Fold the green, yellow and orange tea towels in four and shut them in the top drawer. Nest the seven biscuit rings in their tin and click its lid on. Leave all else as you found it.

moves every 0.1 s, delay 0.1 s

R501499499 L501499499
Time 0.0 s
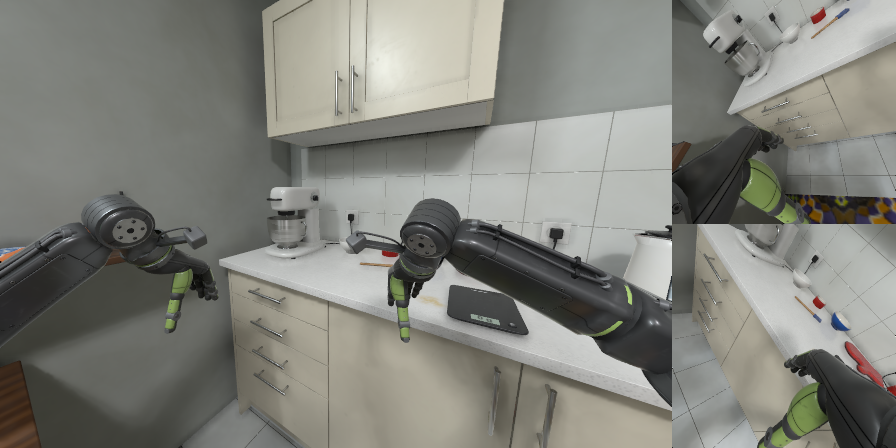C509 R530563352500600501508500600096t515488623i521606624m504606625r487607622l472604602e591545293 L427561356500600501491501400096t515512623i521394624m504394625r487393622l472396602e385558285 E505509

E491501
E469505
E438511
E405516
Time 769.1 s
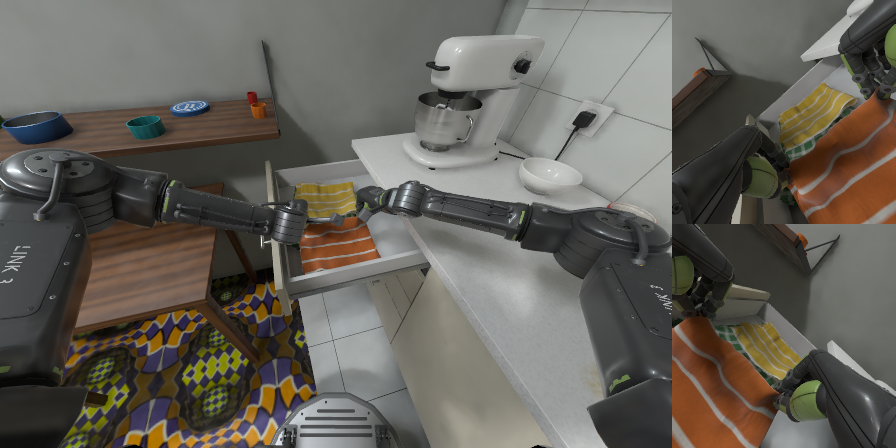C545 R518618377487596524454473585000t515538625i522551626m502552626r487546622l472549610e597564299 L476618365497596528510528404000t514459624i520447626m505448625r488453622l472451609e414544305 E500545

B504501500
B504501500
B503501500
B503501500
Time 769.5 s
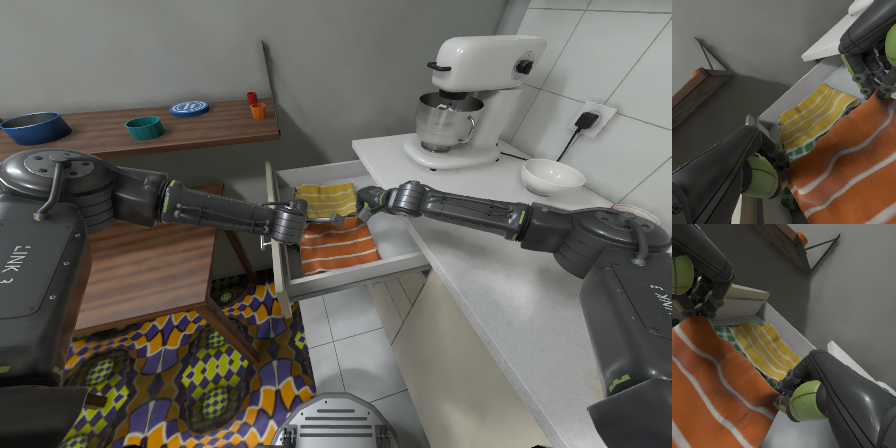C545 R518618377487596524454473585000t515538625i522551626m502552626r487546622l472549610e596564299 L476618365497596528510528404000t514459624i520447626m505448625r488453622l472451609e414544305 E500545

B503501500
hold
B502500500
hold
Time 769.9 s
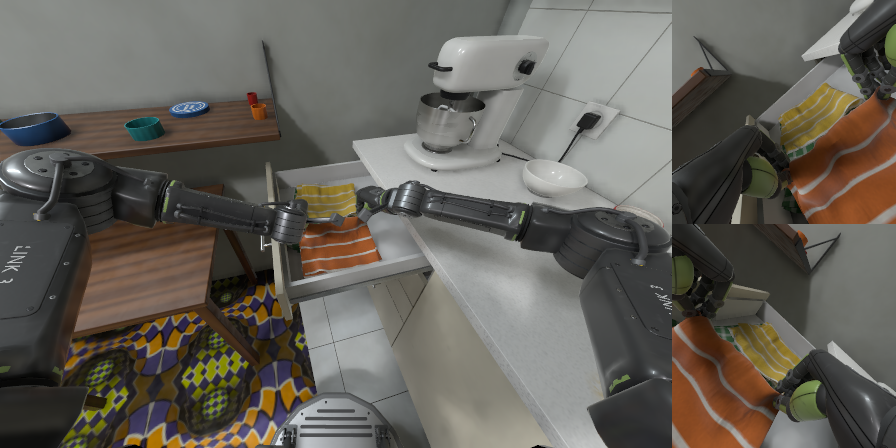C545 R518618377487596524454473585000t515538625i522551626m502552626r487546622l472549610e597564299 L476618365497596528510528404000t514459624i520447626m505448625r488453622l472451609e414544305 E500545

hold
hold
hold
R499500501 L499500501
R499503504 L498503504
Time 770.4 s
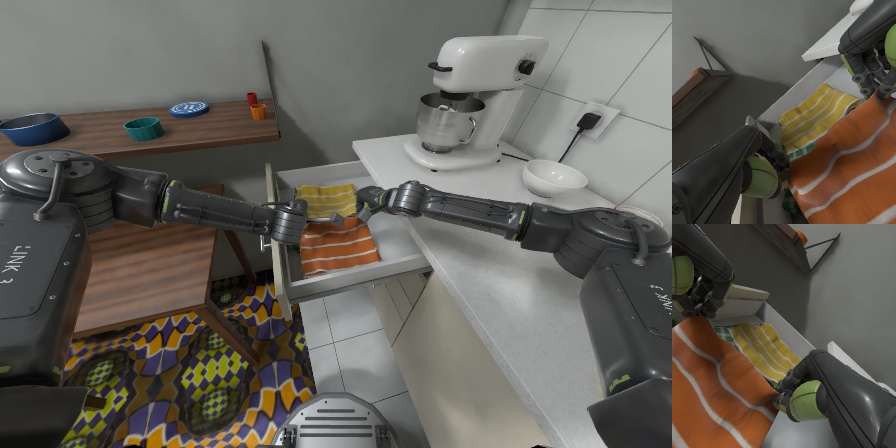C545 R518618377487596524454473585000t515538625i522551626m502552626r487546622l472549610e596564300 L476618365497596528510528404000t514459624i520447626m505448625r488453622l472451609e414544305 E500545

R498505506 L498505507
R498506508501500500500 L498506509501500500500
R497507509 L497506510
R497507510501500501500 L496507510
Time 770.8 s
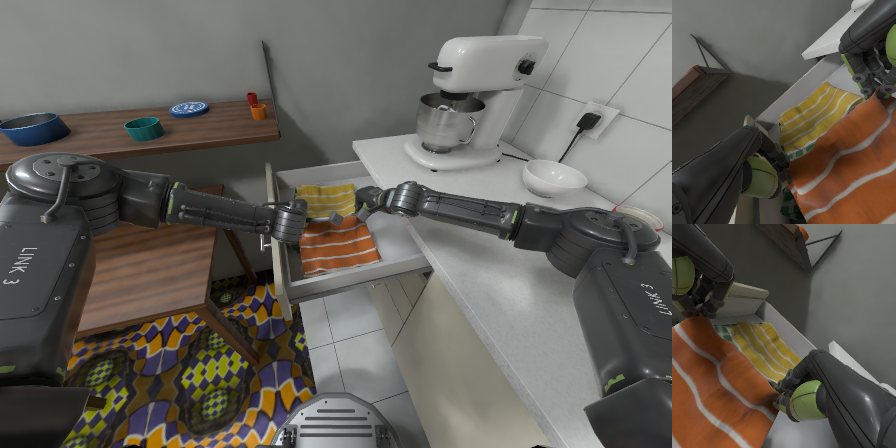C545 R518620380487596525454472585000t515538625i522551626m502552626r487546622l472549610e594565301 L475620369497596528510528405000t514459624i520447626m505448625r488453622l472451609e415546306 E500545

R498508510 L497508510501500500500
R497508510 L497508510
R497508510501501500500 L497508510
R497508510 L496509510e504507502
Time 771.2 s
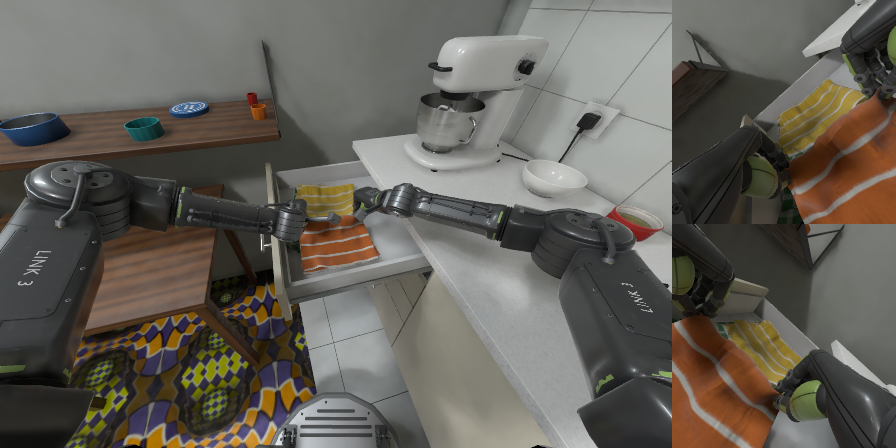C545 R517624385486596525455471584000t515538625i522551626m502552626r487546622l472549610e590567302 L474624373497596529510529405000t514459624i520447626m505448625r488453622l472451609e416550306 E500545

R498509510 L497509510e507506503
R497509509 L497509509e505506502
R498509508 L498509508e505507502
R498507507501500500500 L497508507
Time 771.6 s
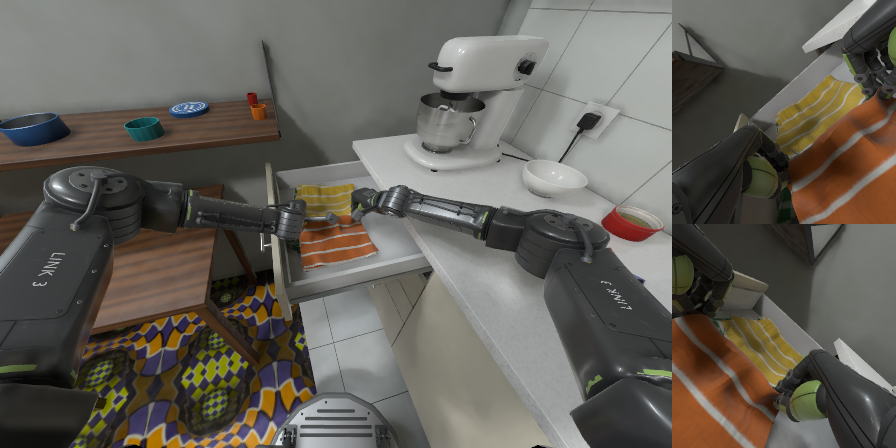C545 R515628389487596526455471585000t515538625i522551626m502552626r487546622l472549610e586569304 L473628378497596529510529405000t514459624i520447626m505448625r488453622l472451609e418552307 E500545

R499505505 L498505506
R498504503 L498504504
R499502502
hold
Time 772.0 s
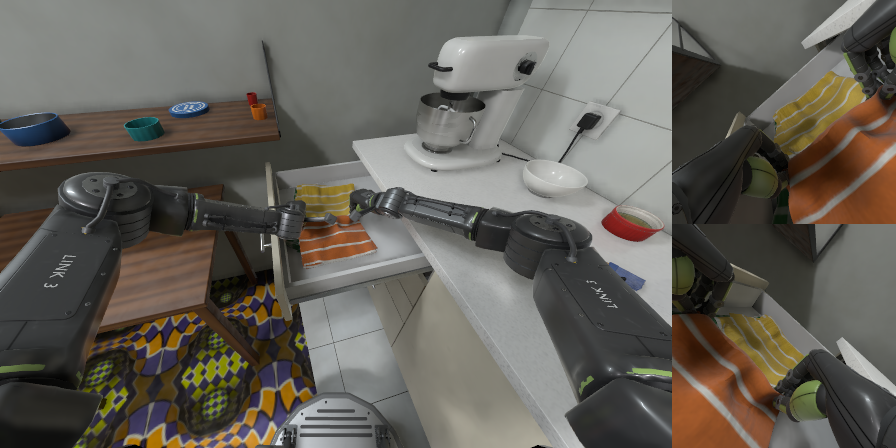C545 R514631392486596526455471584000t515538625i522551626m502552626r487546622l472549610e582571305 L472632381497596529510529405000t514459624i520447626m505448625r488453622l472451609e419555308 E500545

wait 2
L500499499
hold
R501499498
hold
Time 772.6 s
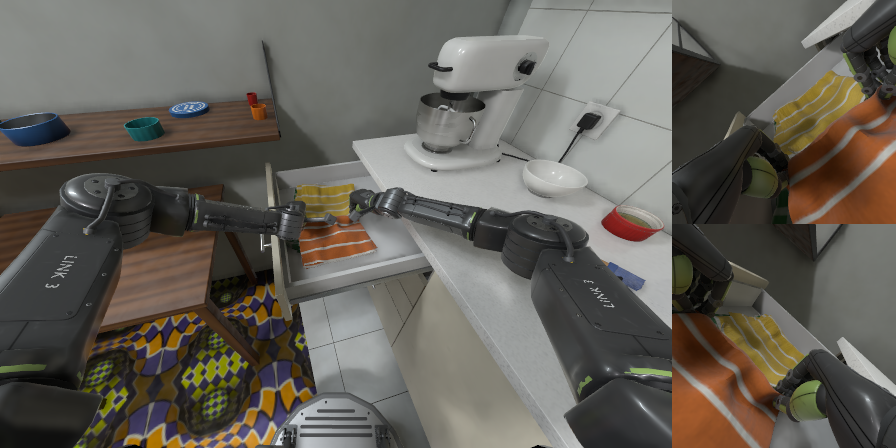C545 R514632393486596526455470584000t515538625i522551626m502552626r487546622l472549610e582571305 L472632381497596529510529405000t514459624i520447626m505448625r488453622l472451609e419555308 E500545

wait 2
Rt504533485i497482492m502492495r500503500l500502500 Lt504473487i499516493m500505497r499498500l499498500
Rt502514493i499498498m501503498r499511501l498511501 Lt502490495i500501498m499495499r500493500l498492501
Rt500491499i499515500m501518501r499520501l499523501 Lt501512500i502487500m499486500r499476502l499481501
R500499499t500482500i499519500m501520501r500521501l501522500 Lt502520501i502483500m500482501r499477500l500480500
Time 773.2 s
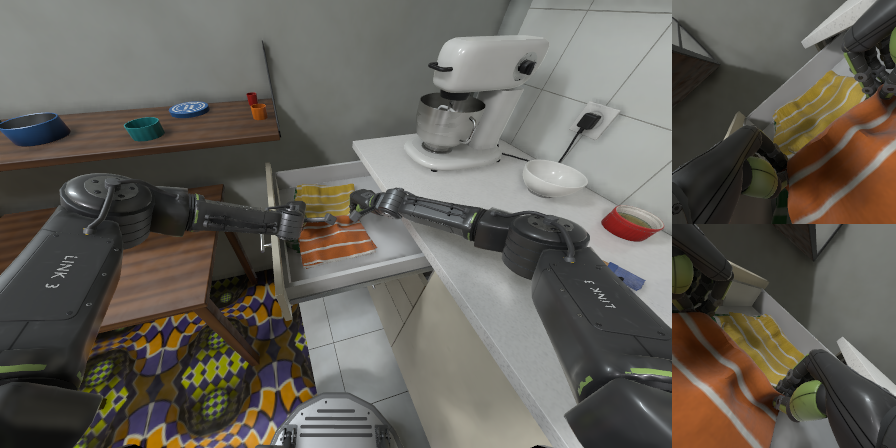C545 R515632393486596526455470584000t515538625i522552626m503554626r487550622l472552610e582571305 L472632381497596529510529405000t513459624i519446626m505446625r487451622l471448609e419555308 E500545

Rt500479500i499518499m501516499r501512499 Lt501523502i501483500m500485501r500483500
Rt500489500m501506498r501508499l501506499 Lt500512501r501494499l501492499
Rt500497500i500504500m500501499 Lt500503500i500497500l501495500
Rt500501500i500501500 Ll501497500
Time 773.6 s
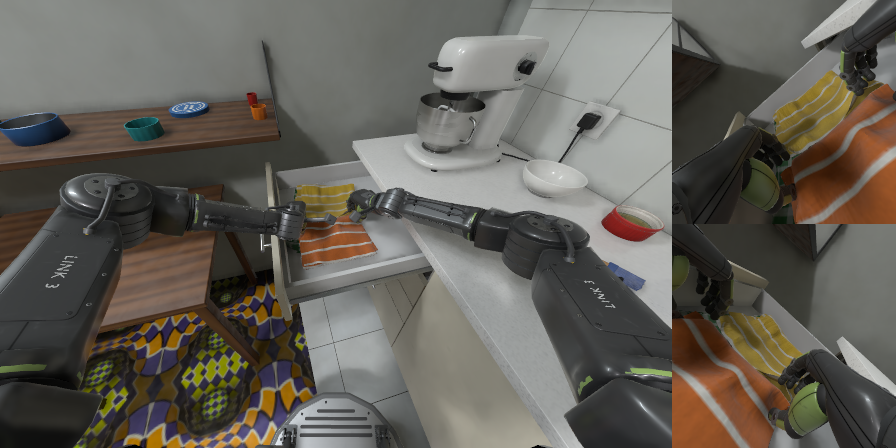C545 R515632393487596526455470584035t515522624i521571625m504573625r487569622l472573610e582571305 L472632381497596529510529405034t515478625i521429626m504429625r487428622l471429610e419555308 E500545

hold
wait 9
R500494499 L500494500
R499488500 L500488501
R499482502 L499482502
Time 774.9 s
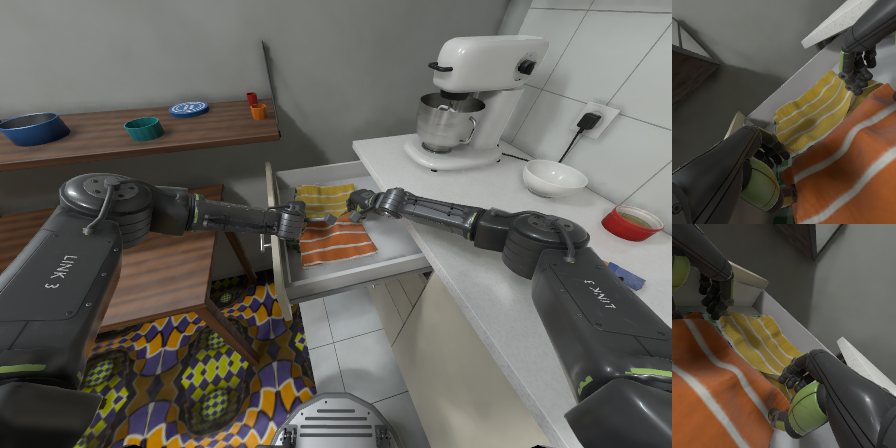C545 R515631393486596526455470584036t515521624i521572625m504573625r487573622l472575610e582571305 L472631381497596529510529405036t515479624i521428626m504427625r488427622l472425609e419554308 E500545

R499478502499500500500e498483504 L499478502
R499474500e501481502 L500474501
R500473497e504483501 L501473498
R502472495 L501472495e497482497
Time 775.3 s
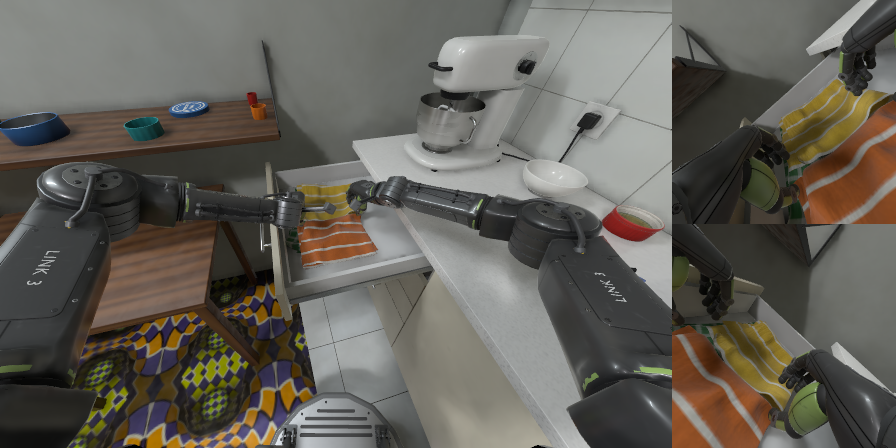C545 R514623394486596525455471585036t515521624i521573625m504573625r487573622l472575610e583565306 L472623382497596529510529405036t515479624i521428626m504427625r488427622l472425609e417549307 E500545

R502474492 L502474492e495484496
R501472491 L502472491e496483496
R502474491 L502474491e497484496
R502475492 L502476492e497485496
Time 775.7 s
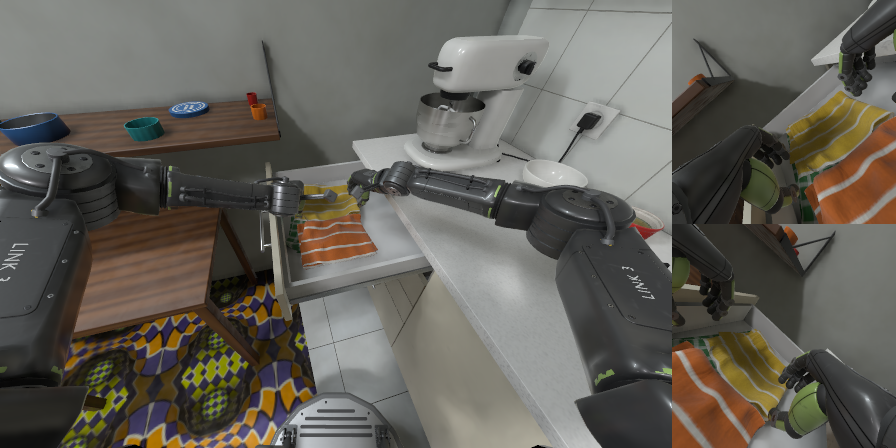C545 R515613392487596526455471585036t515521624i521573625m504573625r487573622l472575610e586558305 L472613380497596529510529405036t515479624i521428626m504427625r488427622l472425609e415542305 E500545

R502479492 L502479493e497488496
R501482494 L501482495e499490497
R501487495 L501486495
R500492497
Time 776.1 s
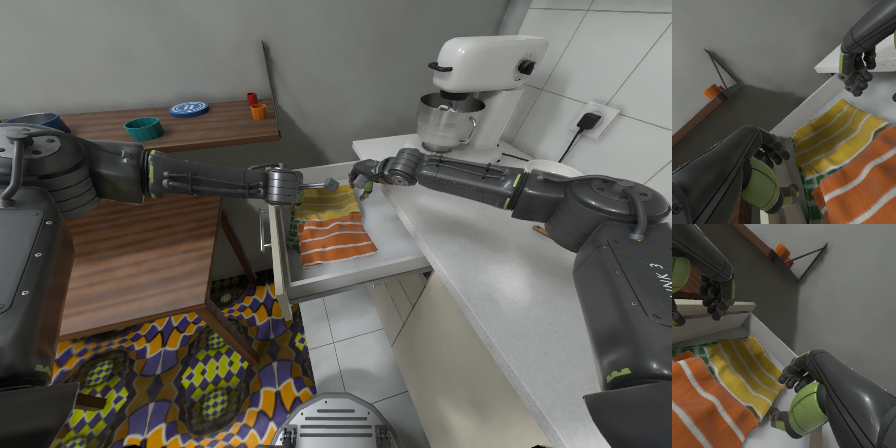C545 R516602388487596526455471585036t515521624i521573625m504573625r487573622l472575610e590553304 L473602377497596529510529405036t515479624i521428626m504427625r488427622l472425609e414536304 E500545

hold
hold
hold
R502494495t500493500i500506500m500506500r500506500l501507500 L497497495502503499500t500494500i500506500m500505500r500506500l500504500
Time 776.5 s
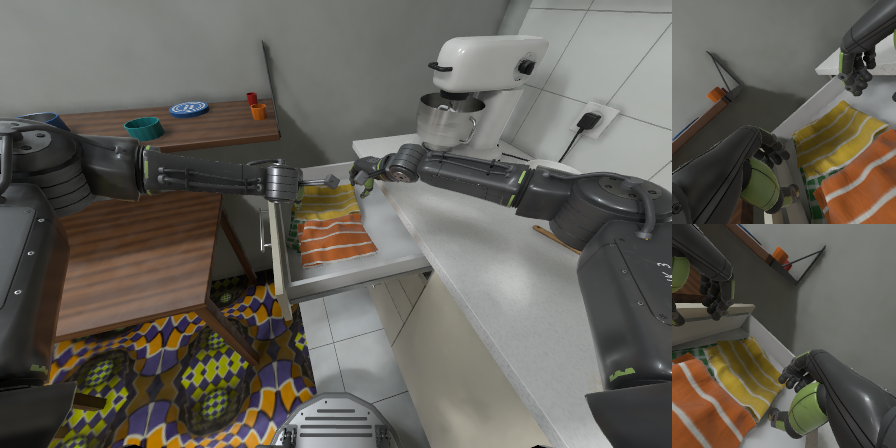C545 R516601388487596525455471585036t515521624i521573625m504573625r487573622l472575610e590552304 L473601376497596529510529405036t515479624i521428626m504427625r488427622l472425609e414535303 E500545

R504490491t500490500i500510500m500510500r500510500l501508500 L494496489503505499500
R506485486501501501500m500508500l500508499 L490494484504507500500t500495500i500506500m500505500r500506500l500505500
R508482483501502501500 L488493481505509500500t500495500i500506500m500505500r500506500l500505500
R510479481 L487493478505511499500t500496500i500506500m500505500r500506500l500505500
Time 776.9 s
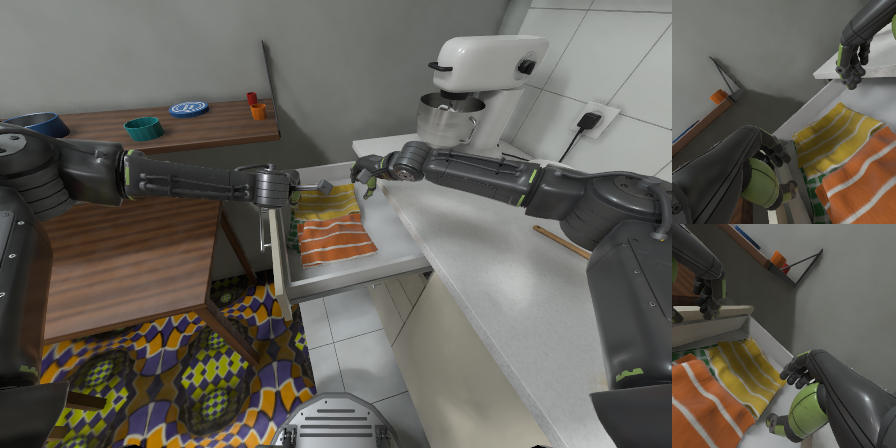C545 R517597385486596526456471585053t515513624i521581625m504581625r487582622l473583609e594550302 L471600373499594533504533406025t515473624i521434626m504432625r488433622l472429609e408535300 E500545

R510478480501502500500l500501500 L486494476506512499500t500496500i500507500m500505500r500506499l500506500e468502478
R511478479501502500500 L484496476506512499500t500496500i500507500m500505500r500506499l500506500e469503476
R512479477500502500500 L484497476507512499500t500495500i500507500m500505500r500506500l500506500
R515479475500503501500 L483500476507511499500t500495500i500507499m500505500l500506500
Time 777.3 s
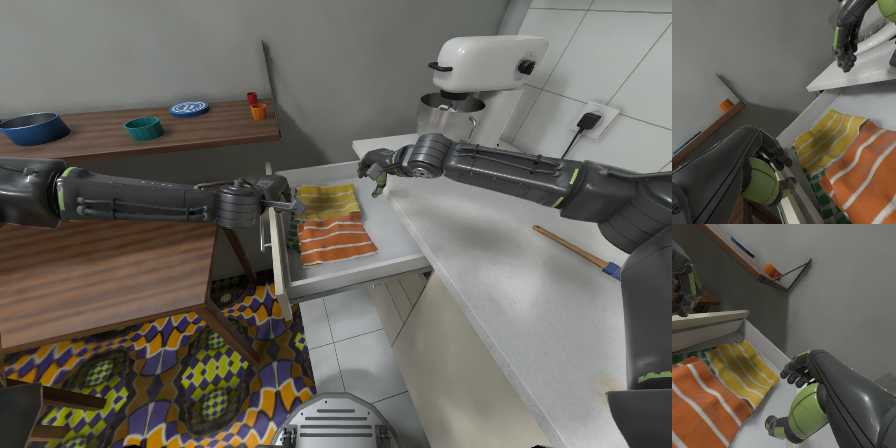C545 R522588377486595528458469585056t515511624i521582625m504582625r487583622l472585609e601547297 L465597364506591541489541410013t515468625i521442626m504438625r488441621l472437609e394536291 E500545

R516480473501503501500 L481503476507511498500t500495500i500506499m500505500r500505500l501506500
R518481472501503500500 L480506476508510497500t500495500m500505500r500505500l501506500
R518482471500504500500 L479508477508510497500t500495500m500505500l500505500
R519482471500504500500e519492478 L479509478508510496500t500495500m500505500
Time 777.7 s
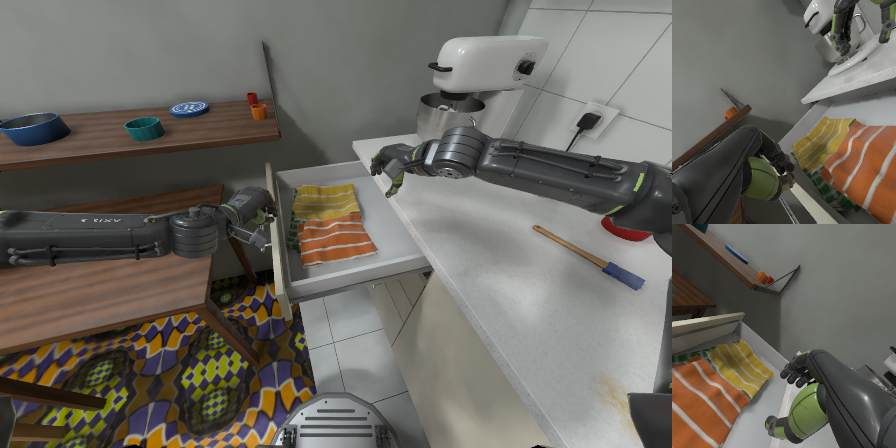C545 R529580366487595530463467587056t515511624i521582625m504582625r487583622l472585609e610544289 L457598354516586549476551418000t515462625i521449625m504445625r487447622l473444610e379544277 E500545

R519483470501503500500e519492476 L479510478508509496500t500494498i500503499m500501499
R519483471501503501500 L481512478509509496500t501485494i499508497m500503498
R518483473500504501500 L483515479509509496500t502482493i499510496m500504498
R515483478500504500500 L486520483508508497500t501493498i499505498m500501500
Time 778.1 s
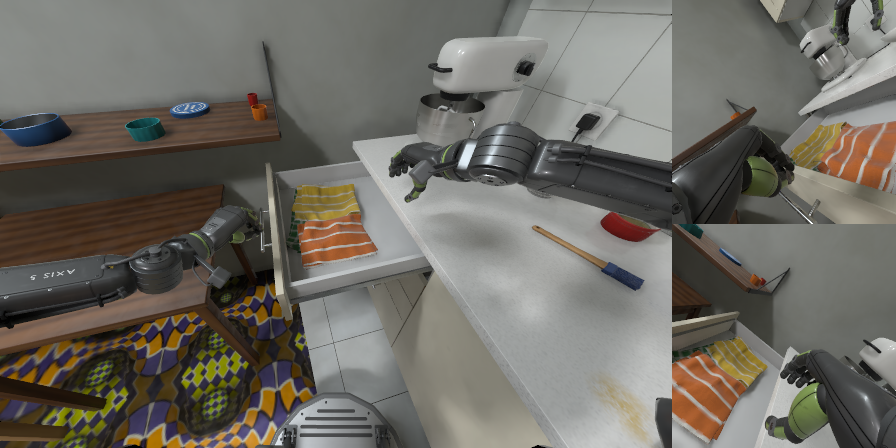C545 R537573354488594532468466588056t515511624i521582625m504582625r487583622l472585609e619542279 L449603346528578556468563429000t515458624i521449626m504449624r488449622l472447610e370555259 E500545

R512485483 L491523487508507497500t501498500i500503499
R511485487500502500500 L495528489508507496500t501498499
R510484490500503500500 L499533490508507496500
R508484491 L503536490508507495500
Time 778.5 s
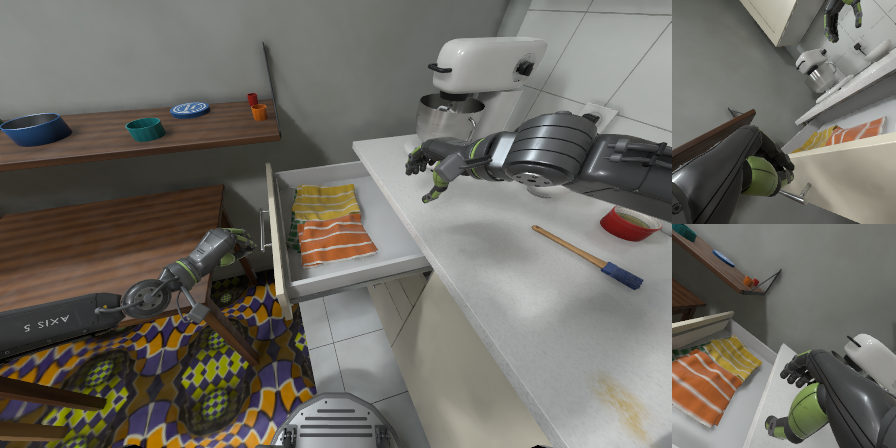C545 R543567346489594533472465589056t515511624i521582625m504582625r487583622l472585609e623541272 L445613340538569561464572441000t514458624i521448626m504449625r488449622l472447610e368561252 E500545

R508484492500502500500 L504537491508507495500t501497499
R508485492 L507535493506507496500
R508488491500501500500 L511531497505505497500
R507490492 L512524500504503497500
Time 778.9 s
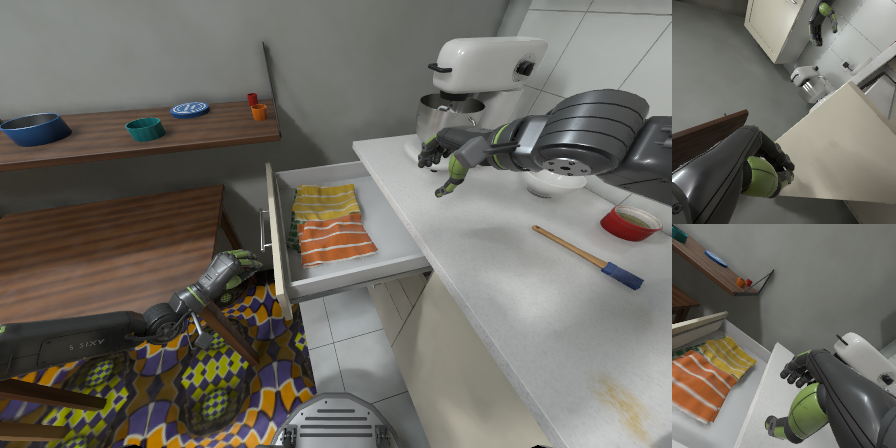C545 R547560343490594533475465590056t515511624i521582625m504582625r487583622l472585609e625540268 L447629336549560564464580453000t515458624i521449626m504449625r488449622l472447610e372570259 E500545

R507493493 L511518501
R504495495 L508511501501500500500
L504504500501500500500
hold
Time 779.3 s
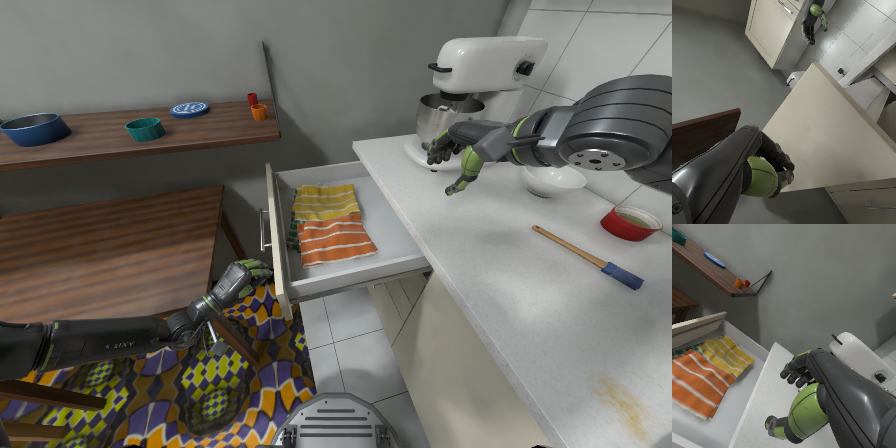C545 R549557340490594533475465590056t515511624i521582625m504582625r487583622l472585609e626540265 L451638337553556564465583457000t515458624i521449626m504449625r488449622l472447610e376577265 E500545

R500499499
hold
L501499500
L504499501
L507499502
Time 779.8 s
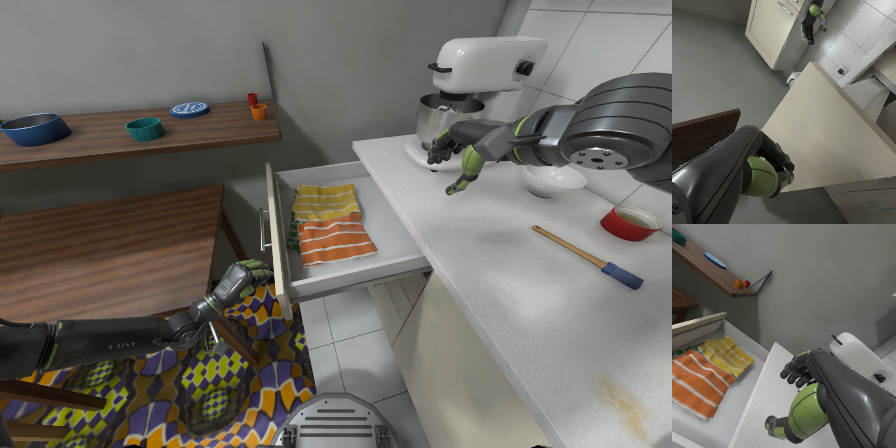C545 R549557340490594533475465590056t515511624i521582625m504582625r487583622l472585609e626540265 L452638337553555565465583457000t515458624i521449626m504449625r488449622l472447610e376578265 E500545

L508499501
L508499501
L508499501
L510499501
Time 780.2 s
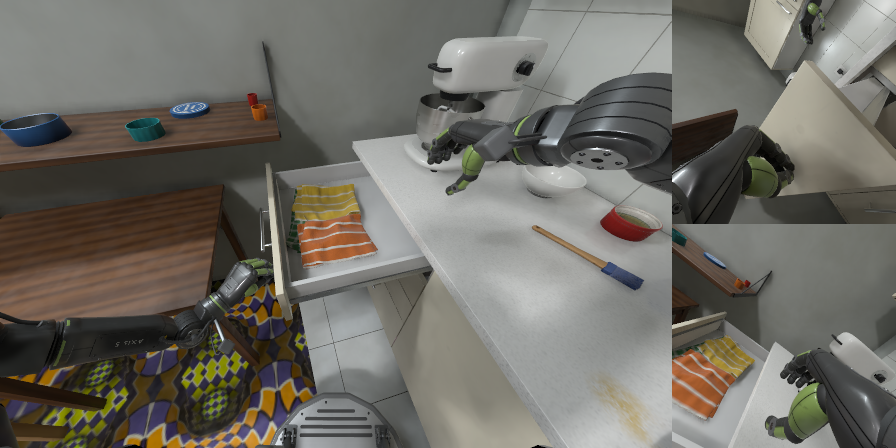C545 R549557340490594533475465590056t515511624i521582625m504582625r487583622l472585609e626540265 L455638338553555565465583457000t515458624i521449626m504449625r488449622l472447610e377579267 E500545

L513499502i500501500
L517500503t501497499
L519500503
L521499504e509506512
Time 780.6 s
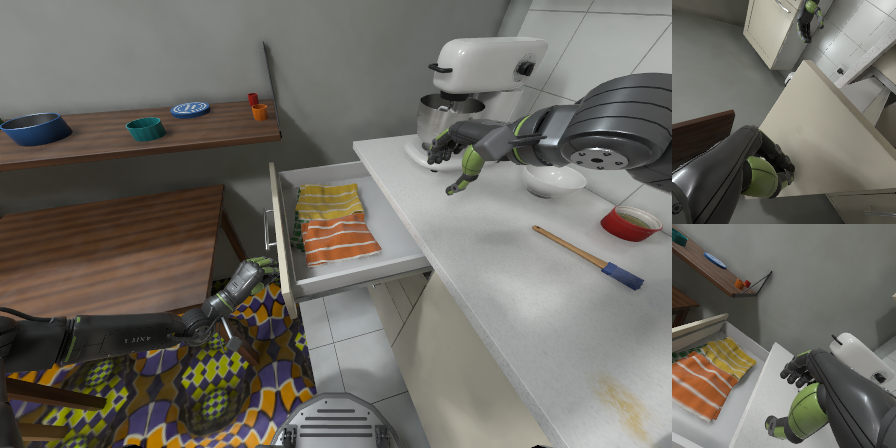C545 R549557340490594533475465590056t515511624i521582625m504582625r487583622l472585609e626540266 L459638339552555565465583457000t514459624i521450625m504449625r488449622l472447610e379580269 E500545

L523499505
L526499505
L529500506t501496498
L530500507i501499500
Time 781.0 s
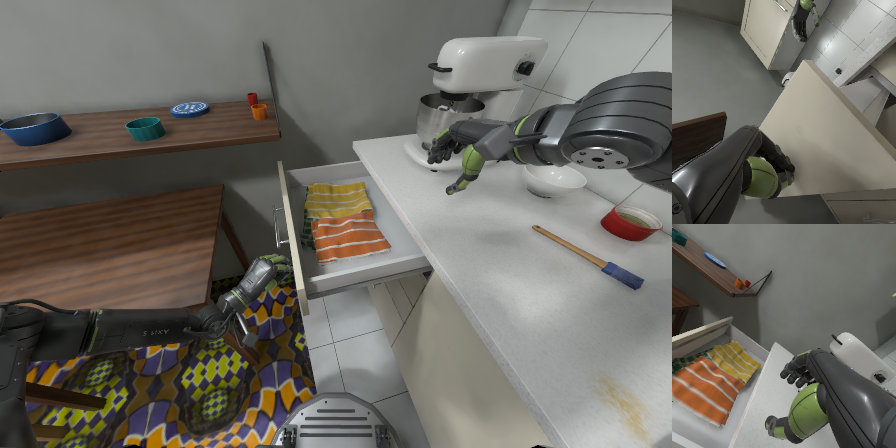C545 R549557340490594533475465590056t515511624i521582625m504582625r487583622l472585609e626540266 L468637342552555565465583457000t514460624i521451625m504449625r488449622l472447610e383583273 E500545

L531500507
L531500507
L531500506t500497499e519509516
L530500506
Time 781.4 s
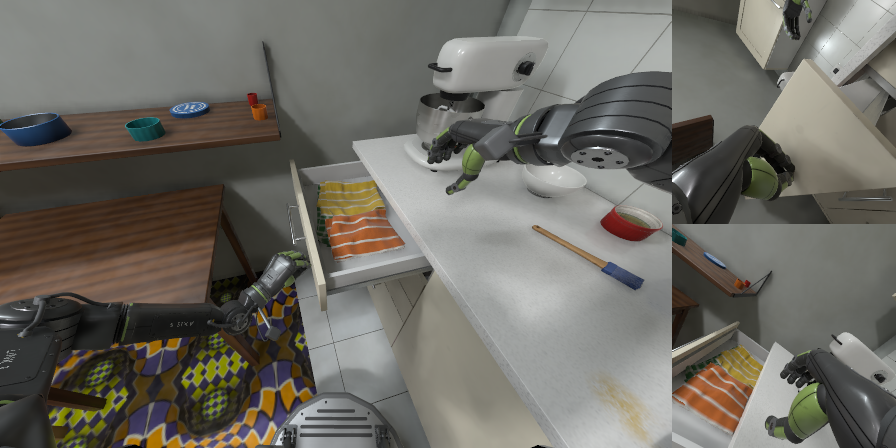C545 R549557340490594533475465590056t515511624i521582625m504582625r487583622l472585609e626540265 L480637345552555565465583457000t514460623i522451625m504449625r488449622l472447610e389588279 E500545

L530499506500501500500
L531499506
L531499507t501497499
L531500507
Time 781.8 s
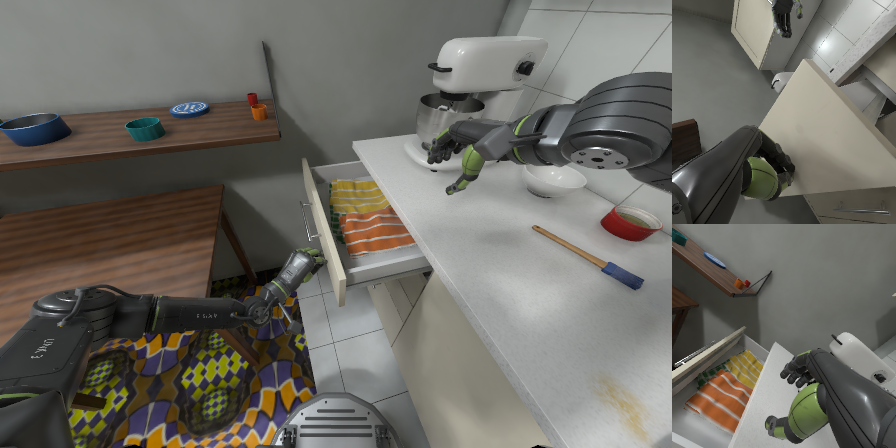C545 R549557340490594533475465590056t515511624i521582625m504582625r487583622l472585609e626540265 L492637348553555565465583457000t514460623i522451625m504449625r488449622l472447610e397592284 E500545

L530500506i500499500e523507513
L530500506
L530499507
L530499507
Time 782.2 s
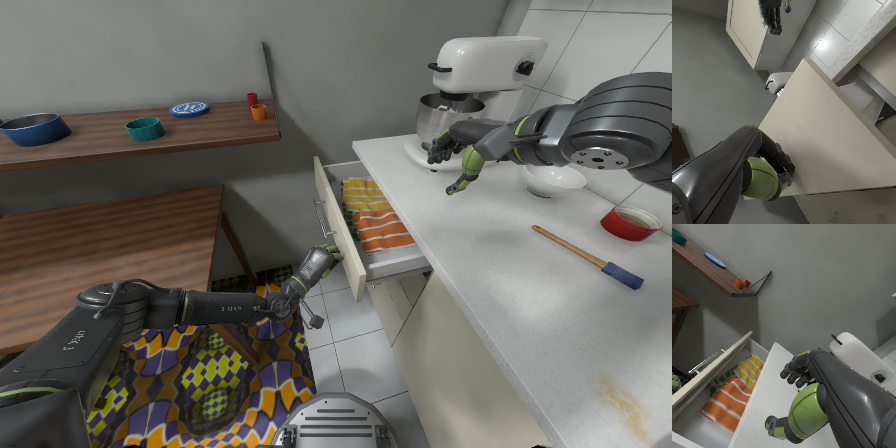C545 R549557340490594533475465590056t515511624i521582625m504582625r487583622l472585609e626540265 L502638351553555565465583457000t514460623i522451625m504449625r488449622l472447610e406595289 E500545

L530499507
L530500507e526505510
L530500507e527504510
L529500507e527504508
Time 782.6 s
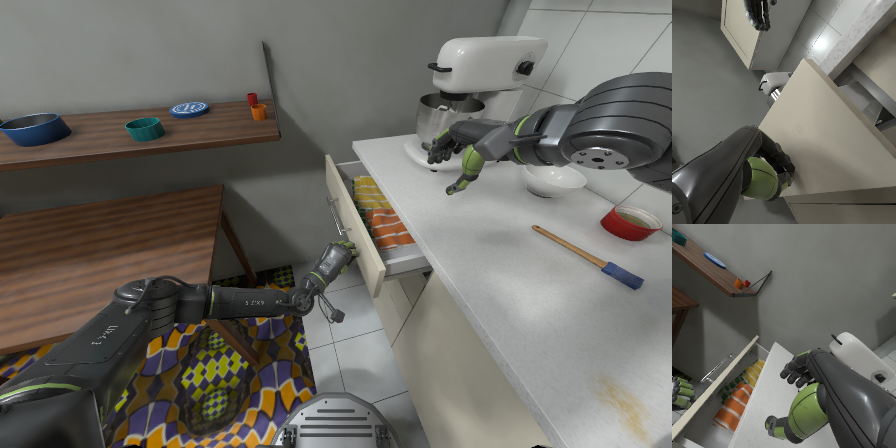C545 R549557340490594533475465590056t515511624i521582625m504582625r487583622l472585609e626540265 L516637355553555565465583457000t514460623i522451624m504449625r488449622l472447610e416598293 E500545

L529499507
L529499506
L528499506
L525499506
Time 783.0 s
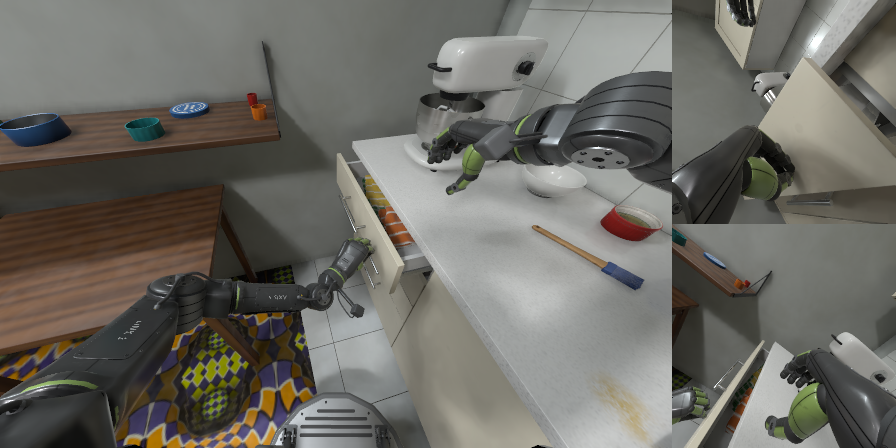C545 R549557340490594533475465590056t515511624i521582625m504582625r487583622l472585609e626539265 L528638358553555565465583457000t514460623i522451624m504449625r488449622l472447610e427600296 E500545

L522499505
L519499504e521499504
L516499503
L513499503
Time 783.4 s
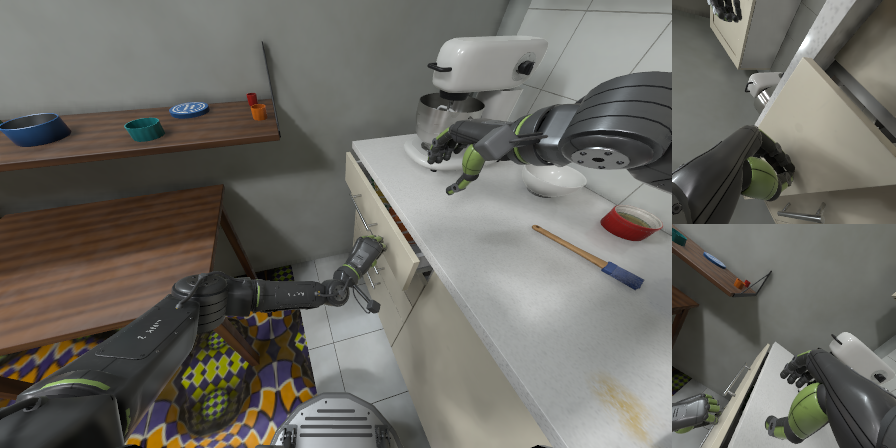C545 R549557340490594533475465590056t515511624i521582625m504582625r487583622l472585609e625539265 L537638360553555565465583457000t514460623i522451625m504449625r488449622l472447610e437601297 E500545

L511499502
L508499501
hold
hold
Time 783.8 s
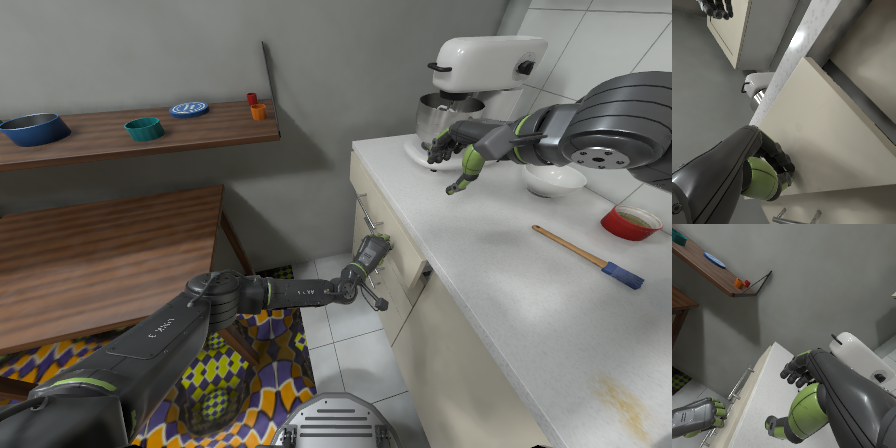C545 R549557340490594533475465590056t515511624i521582625m504582625r487583622l472585609e625539265 L542638361553555565465583457000t514460623i522450625m504449625r488449622l472447610e441601297 E500545

hold
L501499499
L504499500
L506499501
L507499501
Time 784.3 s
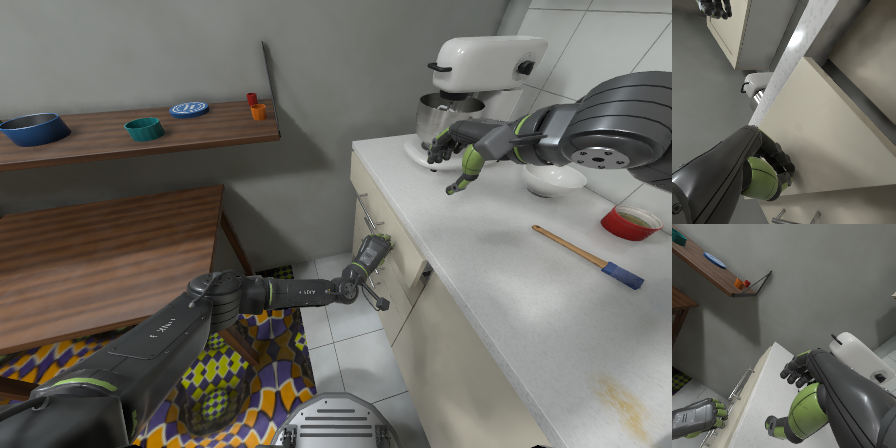C545 R549557340490594533475465590056t515511624i521582625m504582625r487583622l472585609e625539265 L542638362553555565465583457000t514460623i522451624m504449625r488449622l472447610e442601297 E500545

L506499501
L506499501t500498499
L506499501
L506499500
